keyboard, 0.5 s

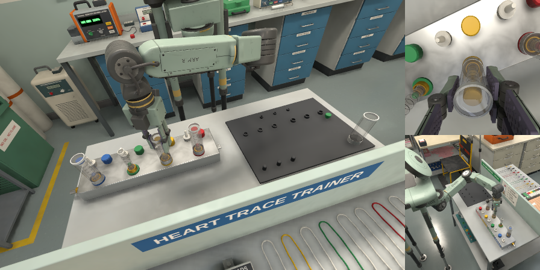R -173 387 360, 0 100 0, 99 0 -14, 35. Base. Camera 521, -8 71 70, 99 11 0

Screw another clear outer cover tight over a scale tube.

> e20 x6
